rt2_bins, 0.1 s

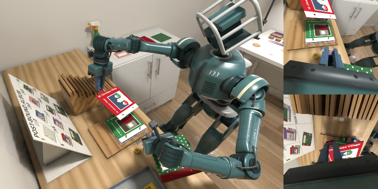R 597 -184 190, 22 9 -97, -88 -42 -23, 14. L 505 128 122, -19 -77 -61, -97 24 0, 14. Base. Camera 775 483 749, -39 -63 -67, -86 51 2

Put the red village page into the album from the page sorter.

0 126 132 113 136 138 118 255 128 128 128 128 128 128 255 128 128 128
